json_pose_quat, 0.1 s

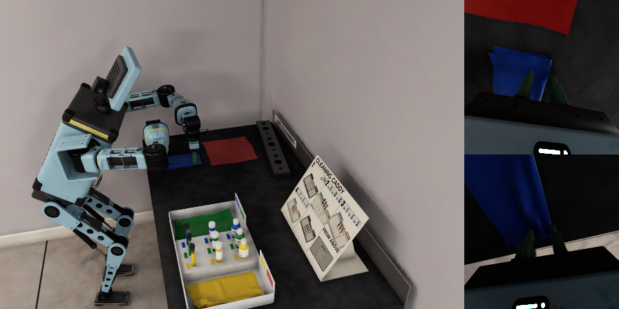R 358 -14 35, 0 2 -100, 12 -99 -2, 31. L 540 9 36, 0 1 -100, 12 -99 -1, 31. Base. Camera 648 -1870 1216, 4 85 -53, 100 -6 -2
{"right": {"position": [0.358, -0.014, 0.035], "rotation": [0.010, -0.998, -0.060, 0.001], "gripper": 0.031}, "left": {"position": [0.540, 0.009, 0.036], "rotation": [0.006, -0.998, -0.060, 0.000], "gripper": 0.031}, "base": [0.000, 0.000, 0.000]}

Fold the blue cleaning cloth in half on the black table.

{"right": {"rotation": [0.004, -0.998, -0.060, 0.003]}, "left": {"position": [0.540, 0.008, 0.036], "rotation": [0.002, -0.998, -0.060, 0.001]}}
